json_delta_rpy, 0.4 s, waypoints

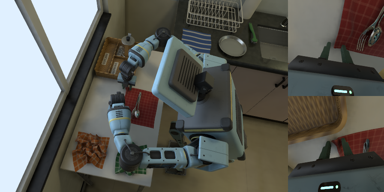R 530 -158 13, 0 0 -100, -100 1 0, 35. L 527 61 23, -1 0 -100, -100 1 1, 34. Base. Camera 369 554 1183, 3 -50 -87, -98 -19 7

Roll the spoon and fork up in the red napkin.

{"right": {"position": {"x": -0.1, "y": -0.4, "z": -1.9}, "rotation": {"roll": 0.0, "pitch": -0.2, "yaw": -0.1}}, "left": {"position": {"x": 0.0, "y": 0.0, "z": -8.9}, "rotation": {"roll": 0.0, "pitch": -0.1, "yaw": 0.0}}, "base": {"forward": 0.0, "left": -0.2, "turn_left": 0.0}}
